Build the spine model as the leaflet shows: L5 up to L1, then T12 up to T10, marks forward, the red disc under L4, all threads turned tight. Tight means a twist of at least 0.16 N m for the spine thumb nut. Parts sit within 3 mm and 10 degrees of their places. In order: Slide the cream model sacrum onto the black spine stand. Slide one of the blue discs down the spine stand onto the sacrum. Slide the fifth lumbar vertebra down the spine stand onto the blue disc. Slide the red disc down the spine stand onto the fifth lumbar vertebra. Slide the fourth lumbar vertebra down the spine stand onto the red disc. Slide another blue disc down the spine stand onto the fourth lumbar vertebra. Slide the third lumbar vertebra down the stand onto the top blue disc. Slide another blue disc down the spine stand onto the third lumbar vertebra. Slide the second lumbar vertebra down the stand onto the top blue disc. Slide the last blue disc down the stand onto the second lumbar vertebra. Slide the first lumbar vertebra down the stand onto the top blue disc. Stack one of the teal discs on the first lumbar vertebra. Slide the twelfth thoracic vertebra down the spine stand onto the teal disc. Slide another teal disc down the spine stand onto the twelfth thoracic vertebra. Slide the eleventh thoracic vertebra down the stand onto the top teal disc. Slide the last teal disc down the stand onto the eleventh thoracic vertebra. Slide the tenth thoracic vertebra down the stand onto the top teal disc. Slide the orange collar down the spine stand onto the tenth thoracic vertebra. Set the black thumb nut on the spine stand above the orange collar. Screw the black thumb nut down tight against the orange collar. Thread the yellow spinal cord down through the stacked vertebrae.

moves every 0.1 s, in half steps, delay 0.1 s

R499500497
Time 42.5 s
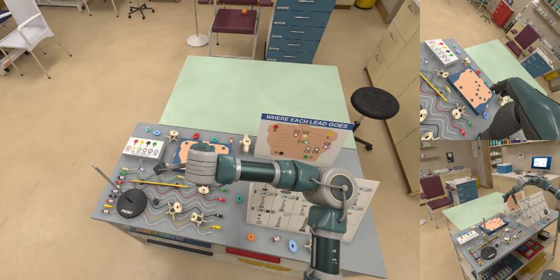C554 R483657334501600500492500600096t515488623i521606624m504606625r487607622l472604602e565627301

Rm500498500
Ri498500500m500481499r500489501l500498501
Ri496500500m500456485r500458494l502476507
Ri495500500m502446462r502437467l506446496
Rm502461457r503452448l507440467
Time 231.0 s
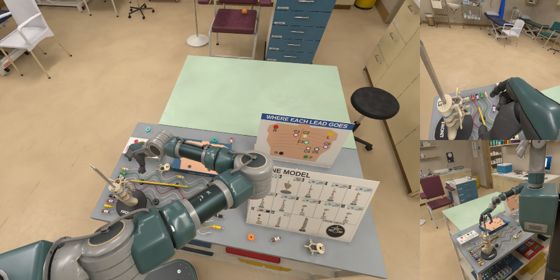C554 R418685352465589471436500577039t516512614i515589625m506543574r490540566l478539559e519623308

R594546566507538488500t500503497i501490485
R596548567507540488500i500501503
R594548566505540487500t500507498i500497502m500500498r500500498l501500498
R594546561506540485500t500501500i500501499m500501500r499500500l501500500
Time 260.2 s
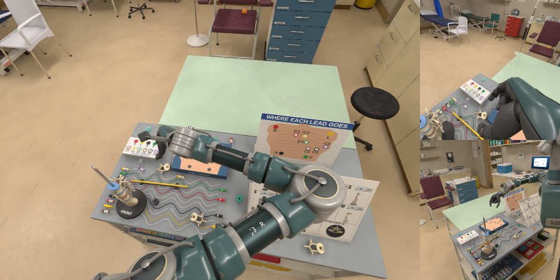C554 R447654349451587493486500599031t515515624i515579625m506543575r490540566l478539560e546608289

B451464524
B449461525
B446459527
B444457527
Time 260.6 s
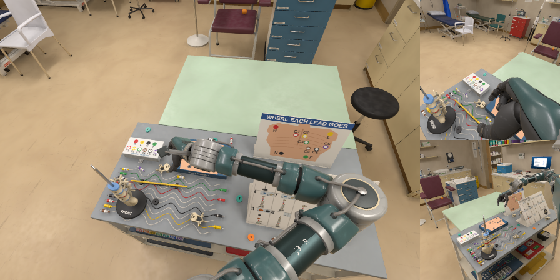C554 R460654336451587489479500598031t515515624i515579625m506543575r490540566l478539560e562608284

B442456529
B440455529
B439454530
B438453530
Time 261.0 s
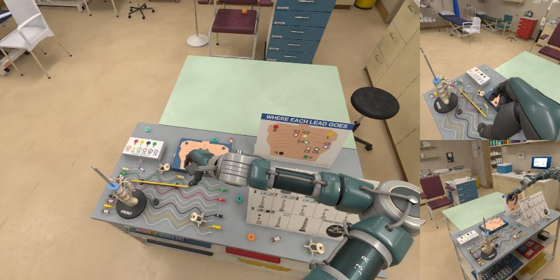C554 R477654323452587485471500596031t515515624i515579625m506543575r490540566l478539560e582608279

B437452531
B437452531
B437452532
B437452531
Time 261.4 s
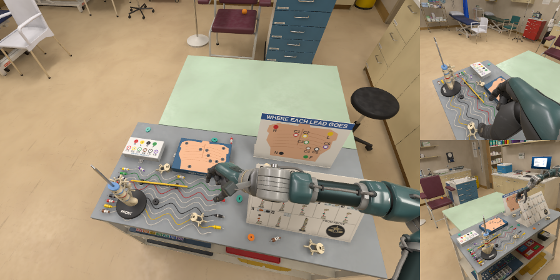C554 R496654311454587481463500593031t515515624i515579625m506543575r490540566l478539560e605609276

B437452531
B438453530
B439454530
B440455530
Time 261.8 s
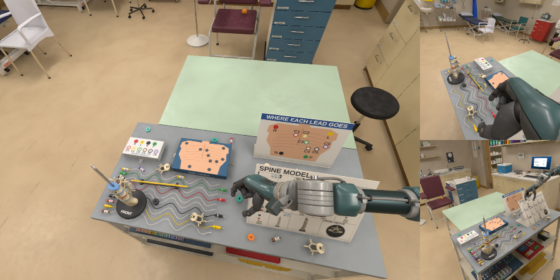C554 R516654300456587477454500589031t515515624i515579625m506543575r490540566l478539560e627609275

B442456529
B444458527
B447460526
B449462525
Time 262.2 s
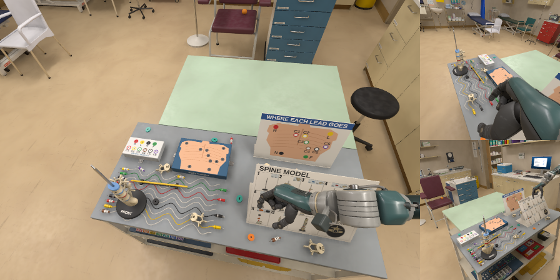C554 R535654291458587474447500585031t515515624i515579625m506543575r490540566l478539560e648609276

B452463524
B454466522
B458468521
B461471519
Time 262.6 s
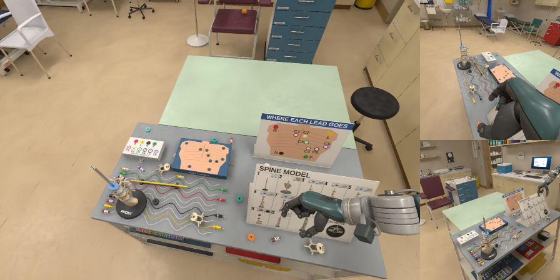C554 R551654285459587471442500581031t515515624i515579625m506543575r490540566l478539560e666609278

B465474517
B468477515
B473480514
B477483512
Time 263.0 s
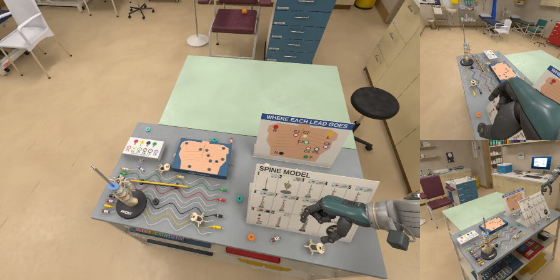C554 R563654282461587469438500579031t515515624i515579625m506543575r490540566l478539560e678609280

B481486509
B485490507
B490493505
B494496503
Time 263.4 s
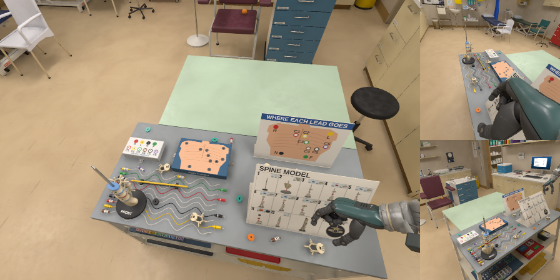C554 R569654280462587468436500577031t515515624i515579625m506543575r490540566l478539560e685609282

B497497501
B496494503
B493488506
B488480510
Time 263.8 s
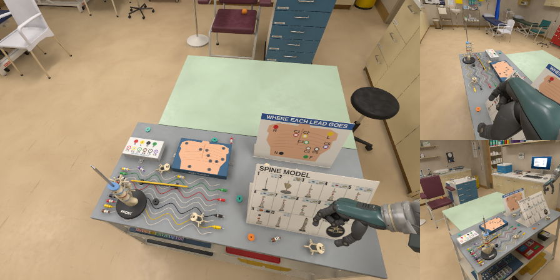C554 R570654280462587468435500576031t515515624i515579625m506543575r490540566l478539560e687609282

B483474512
B479467515
B476462518
B474457520
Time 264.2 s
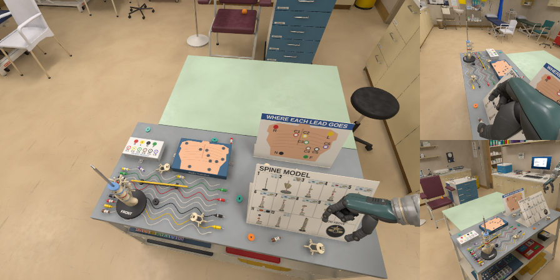C554 R579654283463587467433500574031t515515624i515579625m506543575r490540566l478539560e695608288

B472454522
B471452523
B470450524
B470450524
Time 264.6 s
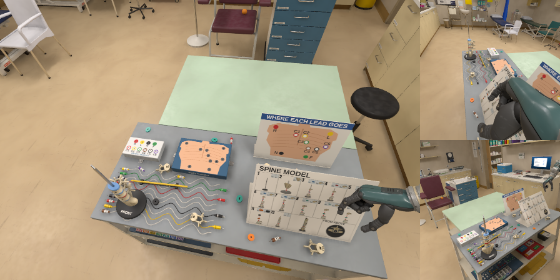C554 R591654289465587464428500570031t515515624i515579625m506543575r490540566l478539560e706608301

B470450524
B471452523
B473455522
B475459520
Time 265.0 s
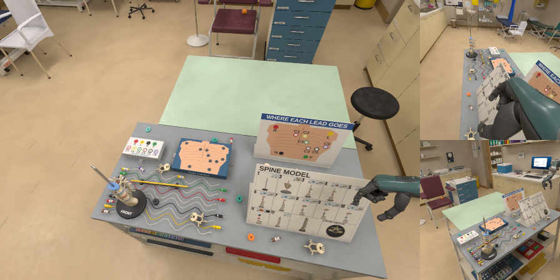C554 R605654296468587462424500565031t515515624i515579625m506543575r490540566l478539560e718609315

B478464518
B481469515
B484475512
B488482509
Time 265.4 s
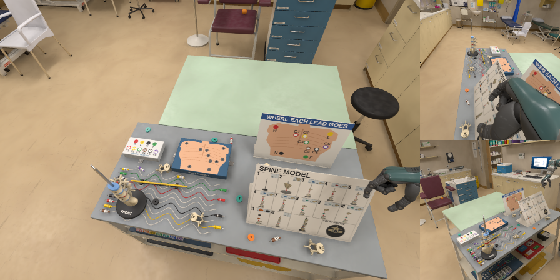C554 R614654301470587460421500561031t515515624i515579625m506543575r490540566l478539560e726609327

B493489505
B497495502
B499495502
B499489505
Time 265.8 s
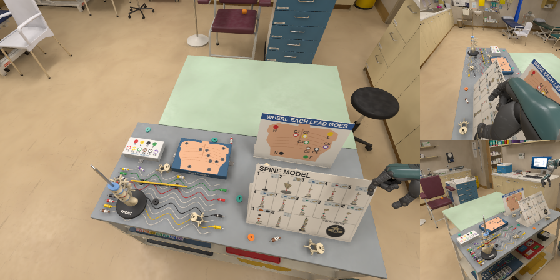C554 R616654302470587460420500560031t515515624i515579625m506543575r490540566l478539560e729609331

B499480508
B498472511
B497465514
B497460517
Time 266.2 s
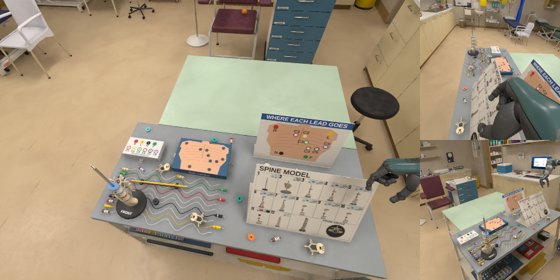C554 R618654308471587459418500558031t515515624i515579625m506543575r490540566l478539560e731608338

B497456518
B497453519
B497452520
B497452520
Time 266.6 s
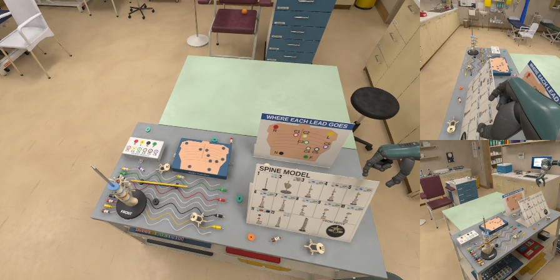C554 R620654320473587458415500553031t515515624i515579625m506543575r490540566l478539560e731609355

B497454519
B497456518
B497460517
B498466514
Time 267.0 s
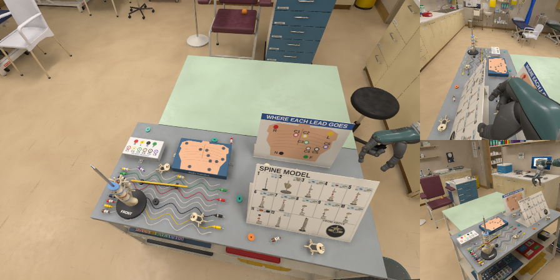C554 R622654332476587456413500549031t515515624i515579625m506543575r490540566l478539560e731609373

B498472512
B499479508
B499487506
hold
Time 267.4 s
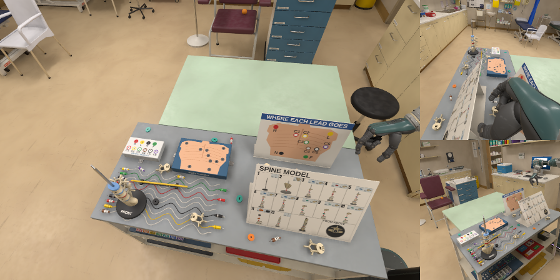C554 R623654339477587456411500546031t515515624i515579625m506543575r490540566l478539560e729609385

hold
hold
hold
hold
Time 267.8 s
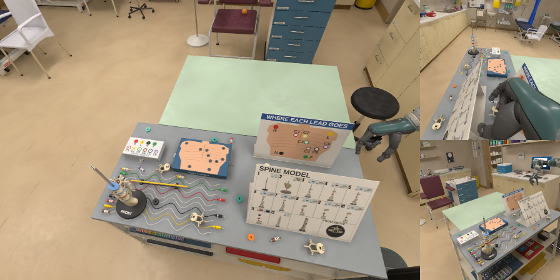C554 R622654339477587456411500546031t515515624i515579625m506543575r490540566l478539560e729609386

hold
hold
hold
R501500496
R497508501
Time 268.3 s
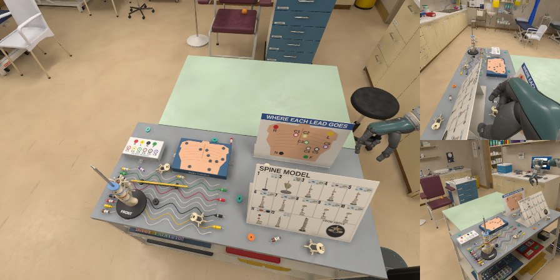C554 R622654339477587456411500546031t515515624i515579625m506543575r490540566l478539560e730609386

R491522505
R483540510
R475558518
R466578525500504500500
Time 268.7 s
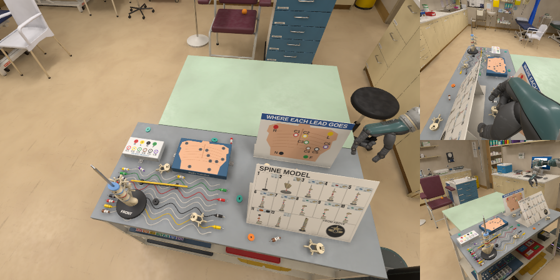C554 R621659341477587456411500546031t515515624i515579625m506543575r490540566l478539560e728610386

R459594531500508500500
R454602535500514500500
R450604538500520500500
R448602539502528501500
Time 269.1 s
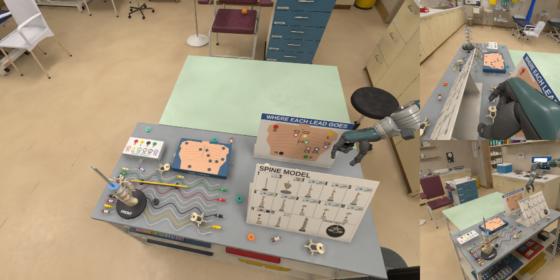C554 R611680349475587457414501551032t515515624i515579625m506543575r490540566l478539560e718622386

R444600542502536501500
R444598542499546502500
R447598541499552502500e443582464
R456596534502554501500
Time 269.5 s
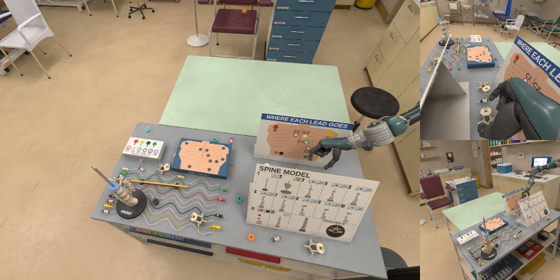C554 R600698357466587463427501568032t515515624i515579625m506544575r490540566l478539560e711634382

R464592526502552501500
R476586516500548500500
R488572508502540501500
R495550502502528501500
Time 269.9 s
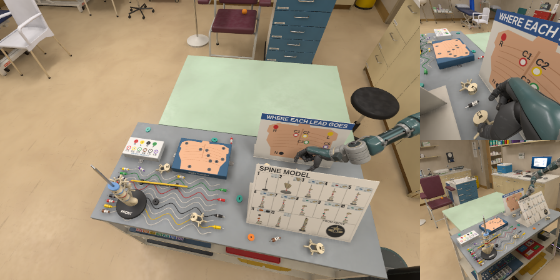C554 R592717363456587477454501589032t515515624i515579625m506544575r490540566l478539560e701650372

R501534498502518501500
R501516498
R503506499500504500500
hold
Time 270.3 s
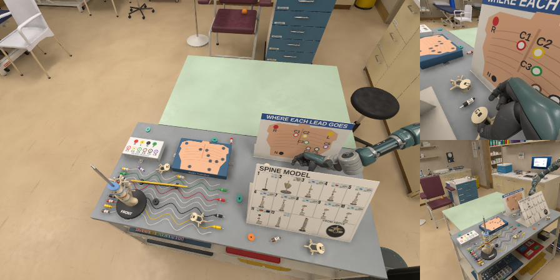C554 R591725363453587484467500594032t515515624i515579625m506544575r490540566l478539560e698657367

hold
hold
R501498496
hold
R500496496
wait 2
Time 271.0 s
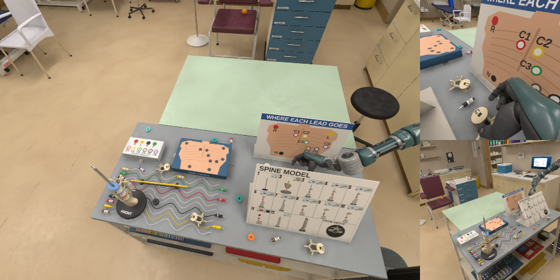C554 R591725364453587484468500595032t515515624i515579625m506544575r490540566l478539560e698657367

hold
R499506497e492498499
R494516498
R489530496500498500500
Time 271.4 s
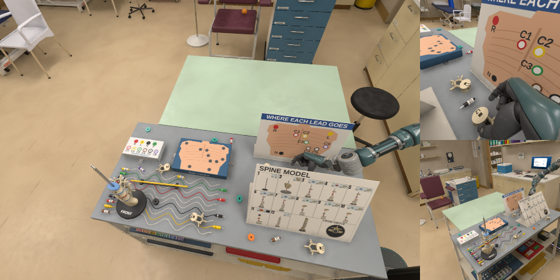C554 R590726363453587484468500595032t515515624i515579625m506544575r490540566l478539560e697656367

R485538494
R488540493502498501500
R493536495
R497526497
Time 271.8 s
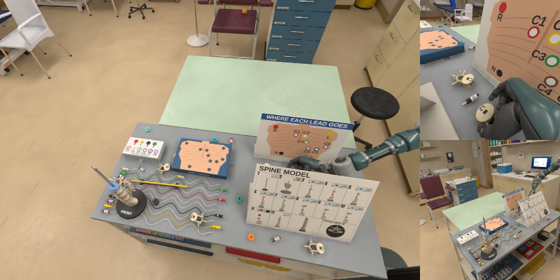C554 R587734363453587484466500594032t515515624i515579625m506544575r490540566l478539560e694660363

R499516497
R501508498
R503502499500500500500
hold
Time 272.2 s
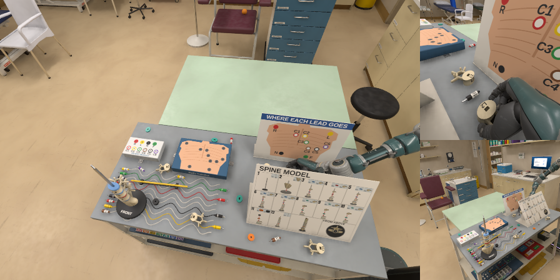C554 R587737363453587484466499594032t515515624i515579625m506544575r490540566l478539560e693662360

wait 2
Rt500503500i500497500
Rt500505500i500495500
Rt500505500
Rt500504500i500495500
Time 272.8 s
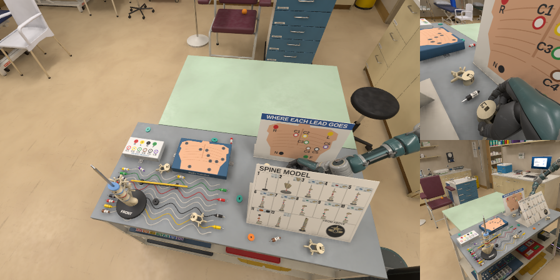C554 R587737363453587483466500594026t515518624i515576625m506543575r490540566l478539560e693662360

Rt500504500i500496500
Rt500499500i500501500
Rt500506499i500493499m500500499r500500499l501500499
Rt501515497i502485497m500500497r500500497l501500497
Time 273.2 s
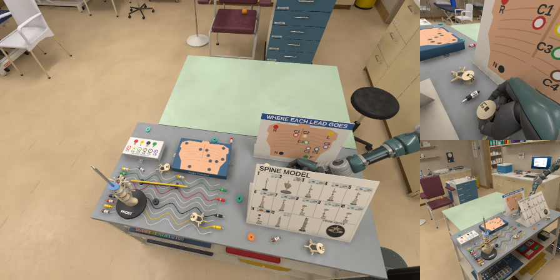C554 R587737363453587483466500594024t515519624i515574625m506544575r490540566l478539560e693662360

Rt502521495i503479495
R501492496m500500497r500500497l501500497
R501484496t502521495i502479495m500500497r500500497l501500497
R501478498m500500497r500500497
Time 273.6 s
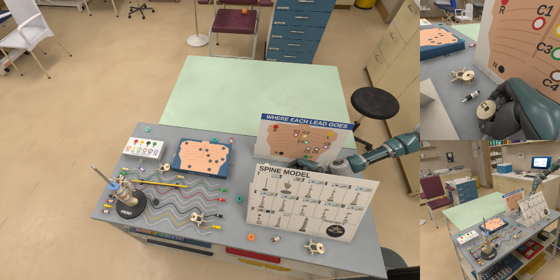C554 R587736363453587483466500594021t515522624i516572625m506544571r490540563l479539556e693662360

R500480500m500500497r500500497l500500498
R501486498i502480494m500500497r500500497l500500498
hold
Rm500500497r500501498l500501498
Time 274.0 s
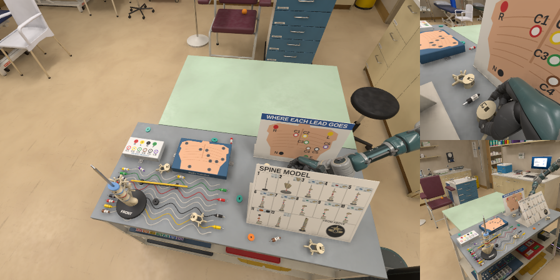C554 R587733363453587484466500594021t515521624i515571625m506544567r490540559l479539553e693660362

hold
hold
R501490498t501522495m500501498r499501499l500501499
R501482498e498488510
R503466499
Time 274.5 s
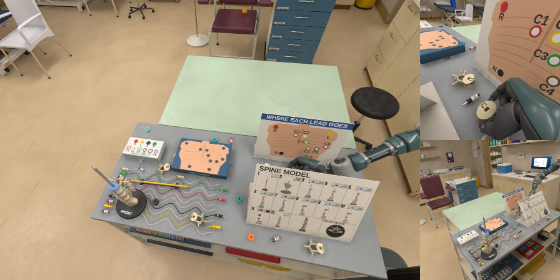C554 R587733363453587483466500594021t515521624i515571625m506544564r490541557l479540552e694660362

R503452499500498500500r500501499l500501499
R503432499500492500500
R504416500500488500500
R507398503500480500500e522442548
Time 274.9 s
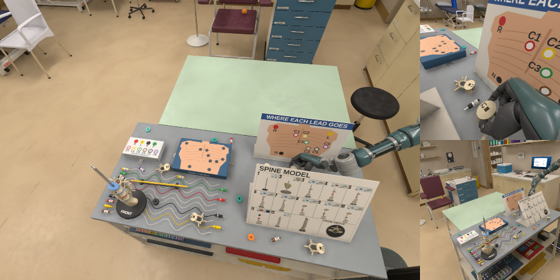C554 R587724363453587483465500594021t515521624i515571625m506545563r490542556l478542551e695656366

R509386506500474500500e527430552
R510378506500468500500e531420551
R511374504500464500500e533418546
R512368507499460502500e535416542
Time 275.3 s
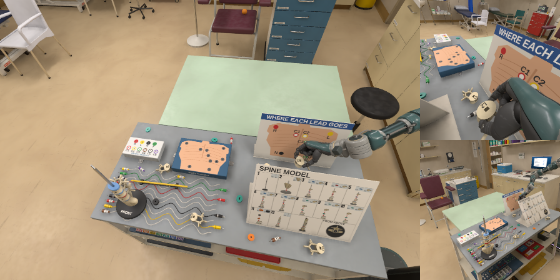C554 R589703364457587475450500586021t515521624i515571625m506545563r490542556l478542551e700643376

R512368507499460502500e533420535
R512368507500460500500
R513368505500460500500
R513368505500458500500
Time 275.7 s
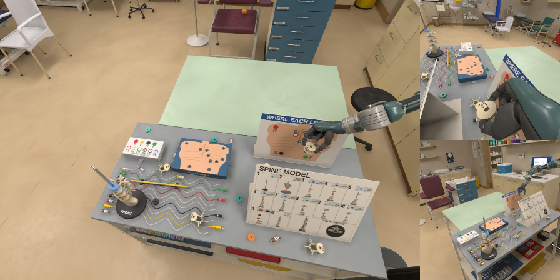C554 R592677365465587465428500570021t515521624i515571625m506545563r490542556l478542551e707627383

R514368508499458502500
R516374509499458502500
R522382511500456500500
R533400515500452500500
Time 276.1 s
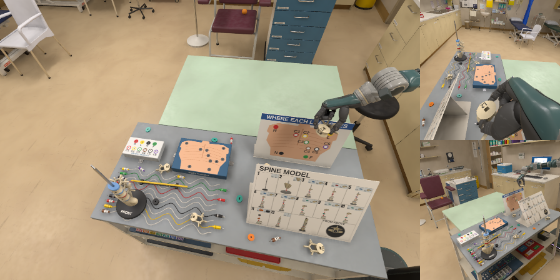C554 R595651367476587456412500547021t515521624i515571625m506545563r490542556l478542551e710618386

R545420522500448500500
R559446530502444501500
R566466533502442501500
R566484533500446500500
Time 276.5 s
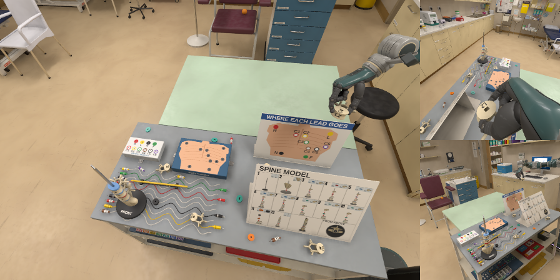C554 R603634372493587451401500513021t515521624i515571625m506545563r490542556l478542551e710615386

R558494528500454500500
R544500520500466500500
R530500512500478500500
R516500504501488498500
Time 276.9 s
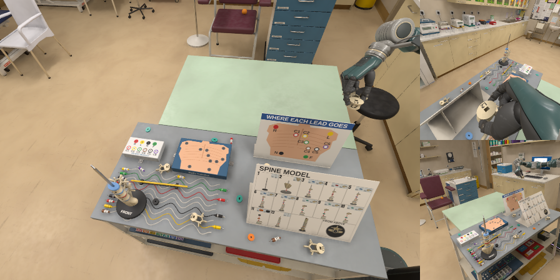C554 R615632379509587451402499481021t515521624i515571625m506545563r490542556l478542551e709615386

R507500499
hold
hold
hold
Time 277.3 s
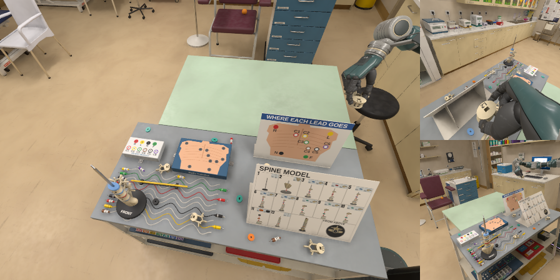C554 R617632380512587452403500475021t515521624i515571625m506545563r490542556l478542551e708615386

hold
Rt500522494r500501500
R503500497
hold
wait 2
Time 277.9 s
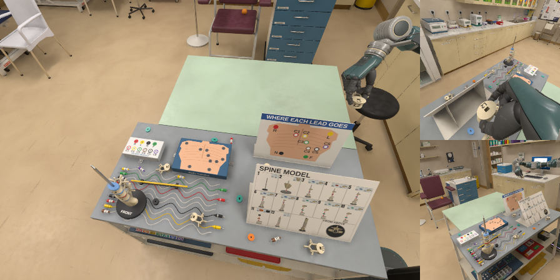C554 R617632380512587452403500476021t514522624i515571625m506545563r490543556l478542550e708615386

B500503500
B500511500
B501522500
B501534501
B502545501
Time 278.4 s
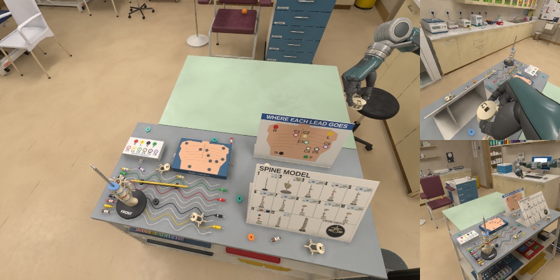C554 R617632377512587451403500476021t514522624i515571625m506545563r490543556l478542550e708615382

B502555501
B502562501
B502567501
B502569501
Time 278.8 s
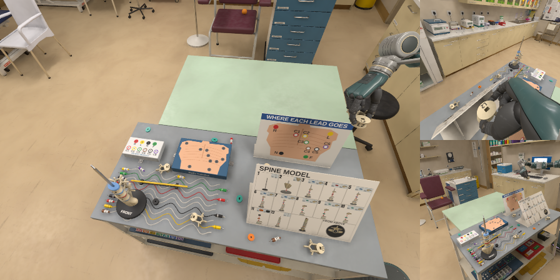C554 R611632355512587452403500475021t514522624i515571625m506545563r490543556l478542550e702615362

B502570501
B502569501
B503566501
B503560501
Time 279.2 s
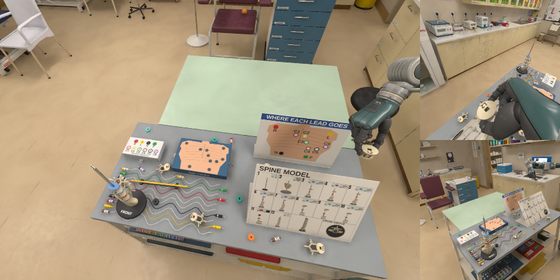C554 R604632327512587452403500475021t514522624i515571625m506545563r490543556l478542550e695615334

B502552501
B501543501
B501533500
B501522500
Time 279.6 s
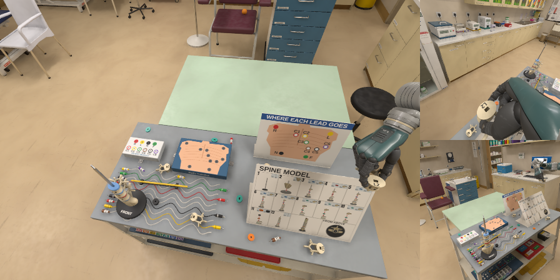C554 R598632305513587452403500475021t514522624i515571625m506545563r490543556l478542550e689615312

B500510500
B501502501
Rt503522494 B504499500
B509499500
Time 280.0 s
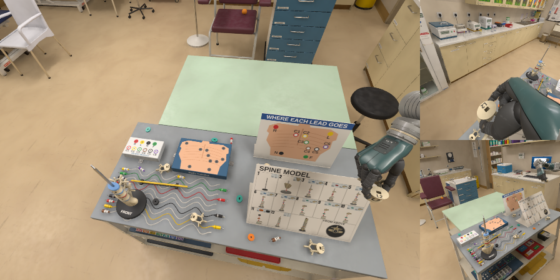C554 R597632299513587452403500475021t514522624i515571625m506545563r490543556l478542550e688615306

B512500500
B516501500
B519502500
B523501500
